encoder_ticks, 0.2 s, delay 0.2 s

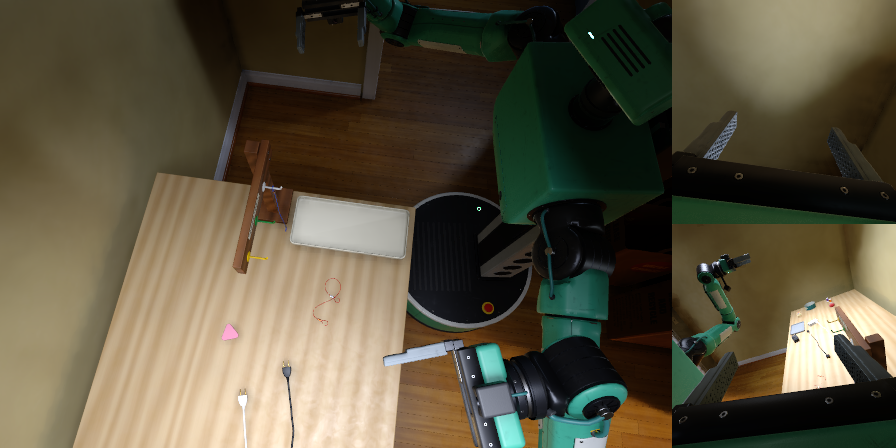R joints 52 34 -11 108 -62 75 -16, 536 -151 524, 0 100 -7, 98 -2 -21, 110. L joints 30 79 35 129 61 -84 -141, 432 506 673, 98 20 -7, -21 98 -6, 104. Torso joints 653. Camera 514 467 1222, 0 -32 -95, -100 -2 0
2635,2431,1922,3274,1346,2898,1861,110,2391,2948,2443,3519,2747,1091,448,104,653

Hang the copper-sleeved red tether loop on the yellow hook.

2636,2431,1922,3273,1346,2899,1861,110,2366,2963,2376,3537,2813,1036,654,50,653
